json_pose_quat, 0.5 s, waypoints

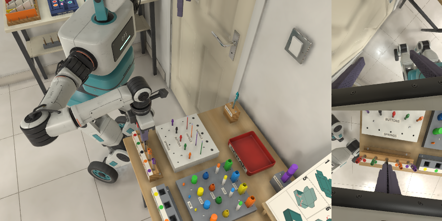R 359 -332 122, 0 0 -100, 66 -75 0, 1. L 316 306 285, 0 0 -100, 0 -100 0, 128. Base. Camera 618 -839 988, -20 59 -78, 95 33 0
{"right": {"position": [0.359, -0.332, 0.122], "rotation": [0.001, 0.936, 0.352, -0.001], "gripper": 0.001}, "left": {"position": [0.316, 0.306, 0.285], "rotation": [0.000, 1.000, 0.000, 0.000], "gripper": 0.128}, "base": [0.000, 0.000, 0.000]}

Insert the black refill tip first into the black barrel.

{"right": {"position": [0.359, -0.332, 0.113], "rotation": [0.000, 0.936, 0.351, 0.001], "gripper": 0.019}}
